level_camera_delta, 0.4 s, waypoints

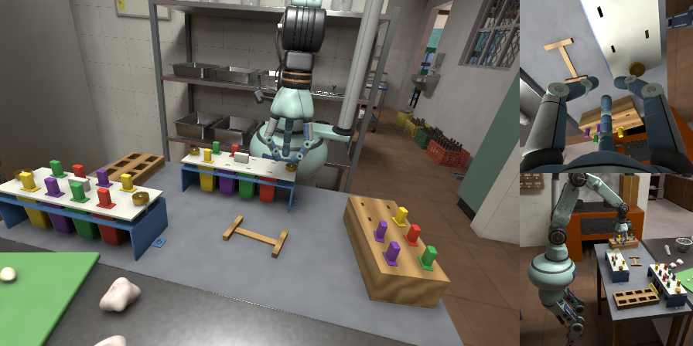R 78 221 540, 0 100 -1, 91 1 42, 27, tips 0 -22 147, 19 11 146, -19 11 146. Base. Camera 383, 4 45 89, 100 -8 0

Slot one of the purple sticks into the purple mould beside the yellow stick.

R586506422500451499500t500500500i500500500m500500500 B500500500
